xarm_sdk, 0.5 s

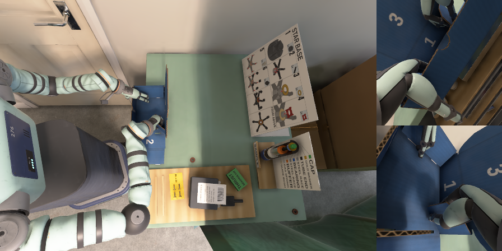R 502 19 20, 15 -14 -98, 76 65 2, 0, tips 15 32 104, 15 42 105, 4 42 104. L 448 183 9, 14 7 -99, -88 46 -9, 81, tips 13 10 103, 18 -92 103, 3 -79 104. Base. Camera 493 -245 930, 15 24 -96, 94 -33 7
right.set_servo_cartesian([501.6, 19.1, 19.9, 178.8, 11.8, 130.4])
right.set_gripper_position(0)
right.move_thumb(14.7, 31.7, 104.0)
right.move_index(15.1, 42.0, 105.2)
right.move_middle(4.0, 41.6, 103.7)
left.set_servo_cartesian([448.0, 183.1, 8.9, -174.8, 7.2, -116.7])
left.set_gripper_position(850)
left.move_thumb(12.8, 10.5, 103.2)
left.move_index(18.2, -91.6, 103.2)
left.move_middle(2.7, -79.0, 103.6)
base.move(0.0, 0.0, 0.0)

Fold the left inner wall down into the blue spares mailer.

right.set_servo_cartesian([493.7, 15.3, 33.2, 178.9, 11.7, 130.4])
right.move_thumb(13.7, 31.5, 104.1)
right.move_index(15.5, 41.9, 105.3)
right.move_middle(4.1, 42.6, 103.8)
left.set_servo_cartesian([450.2, 183.1, -2.4, -176.6, 6.8, -117.0])
left.move_thumb(12.8, 10.3, 102.8)
left.move_index(18.1, -89.6, 104.3)
left.move_middle(4.2, -103.4, 103.0)
base.move(0.3, 0.0, 0.0)
